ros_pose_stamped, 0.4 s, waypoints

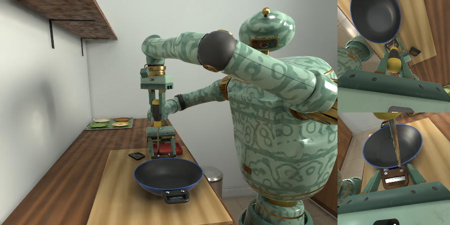R 468 -73 70, 5 82 -57, 100 -7 -1, 71. L 487 -72 244, -2 -2 -100, 67 -74 0, 29. Base. Camera 621 698 384, -22 -96 -19, -97 22 -1
right_pose: {position: {x: 0.4680, y: -0.0732, z: 0.0704}, orientation: {x: -0.649, y: -0.604, z: -0.335, w: 0.319}}
right_gripper: {position: 0.0713}
left_pose: {position: {x: 0.4870, y: -0.0721, z: 0.2442}, orientation: {x: 0.933, y: 0.360, z: -0.013, w: 0.003}}
left_gripper: {position: 0.0287}
base: {forward: 0.0000, left: 0.0000, turn_left: 0.000}

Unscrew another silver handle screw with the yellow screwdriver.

right_pose: {position: {x: 0.4682, y: -0.0727, z: 0.0702}, orientation: {x: -0.645, y: -0.605, z: -0.338, w: 0.322}}
right_gripper: {position: 0.0613}
left_pose: {position: {x: 0.4854, y: -0.0680, z: 0.2441}, orientation: {x: 0.995, y: -0.095, z: -0.007, w: 0.010}}
left_gripper: {position: 0.0002}
base: {forward: 0.0002, left: 0.0002, turn_left: 0.001}
